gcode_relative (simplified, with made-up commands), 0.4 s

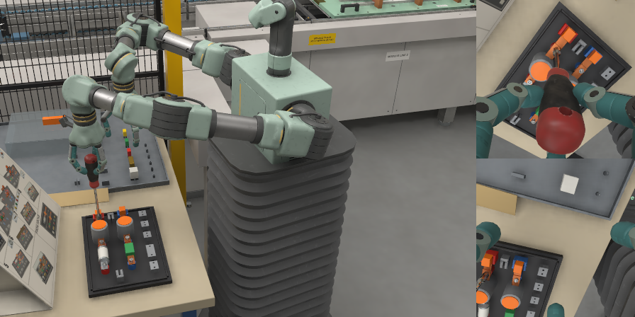R 397 -256 1080, 0 0 -100, -91 42 0, 103, tips 0 -60 146, 52 30 147, -51 30 147. L 548 -90 1097, 0 0 -100, -52 -86 0, 25, tips 0 25 146, 17 -10 147, -15 -8 146. Base. Camera 777 1275 2027, -37 -75 -56, -90 43 3

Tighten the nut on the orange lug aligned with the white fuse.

T1 G91 G1 X0.0 Y0.0 Z0.0 A0.0 B0.0 C0.0 S103.7
T2 G91 G1 X0.0 Y-0.4 Z0.1 A0.0 B-0.1 C45.8 S10.1
T2 M100 (thumb) 0.0 1.2 1.0
T2 M100 (index) 1.7 -1.2 1.4
